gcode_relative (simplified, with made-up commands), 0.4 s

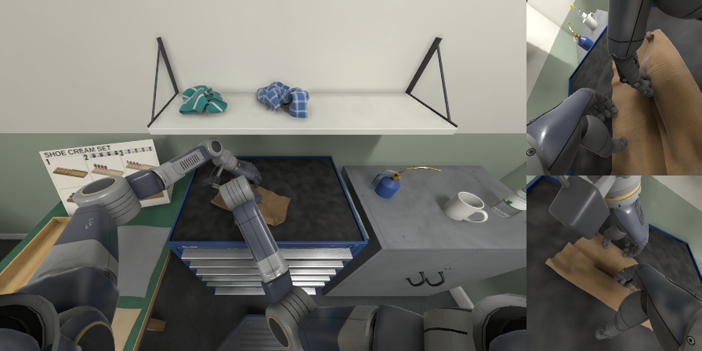R 474 76 993, -10 16 -98, 93 -32 -15, 92, tips 15 -6 125, 21 101 125, 4 100 125, -12 101 121, -28 100 105. L 612 68 976, 17 -1 -99, 3 100 0, 45, tips 15 -17 125, 21 -77 125, 4 -77 125, -13 -78 122, -28 -80 109. Base. Head 0 46. Camera 114 1 1549, 70 0 -72, 0 -100 0

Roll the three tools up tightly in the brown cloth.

T1 G91 G1 X-0.4 Y-0.4 Z-0.1 A-0.1 B0.4 C1.8 S90.5
T1 M100 (index) 0.2 -1.0 -0.1
T2 G91 G1 X1.5 Y2.1 Z0.0 A0.2 B0.1 C1.4 S45.8
